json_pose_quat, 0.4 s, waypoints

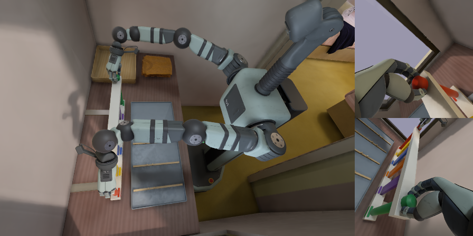R 663 -246 1056, 0 0 -100, 39 92 0, 25, tips 13 19 104, 20 56 105, 5 57 105, -8 34 52. L 661 281 1057, 0 0 -100, 1 -100 0, 24, tips 12 -20 104, 20 -57 105, 5 -56 105, -8 -34 52. Base. Camera 546 392 1727, -22 -49 -84, -98 11 19
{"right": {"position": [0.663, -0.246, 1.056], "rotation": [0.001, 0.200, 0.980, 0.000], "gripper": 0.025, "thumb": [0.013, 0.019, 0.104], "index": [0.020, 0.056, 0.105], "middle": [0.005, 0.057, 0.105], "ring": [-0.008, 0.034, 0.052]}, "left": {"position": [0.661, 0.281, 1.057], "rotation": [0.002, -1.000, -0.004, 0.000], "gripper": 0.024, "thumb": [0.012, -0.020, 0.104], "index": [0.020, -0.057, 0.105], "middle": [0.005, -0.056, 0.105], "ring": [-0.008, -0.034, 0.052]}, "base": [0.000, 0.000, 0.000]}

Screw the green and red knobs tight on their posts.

{"right": {"position": [0.663, -0.245, 1.057], "rotation": [0.000, 0.249, 0.968, 0.000], "gripper": 0.010, "thumb": [0.013, 0.034, 0.101], "index": [0.019, 0.049, 0.103], "middle": [0.005, 0.050, 0.103], "ring": [-0.008, 0.035, 0.049]}, "left": {"position": [0.662, 0.281, 1.058], "rotation": [-0.001, -0.999, 0.046, -0.001], "gripper": 0.009, "thumb": [0.014, -0.038, 0.099], "index": [0.019, -0.049, 0.103], "middle": [0.005, -0.046, 0.101], "ring": [-0.008, -0.034, 0.049]}}
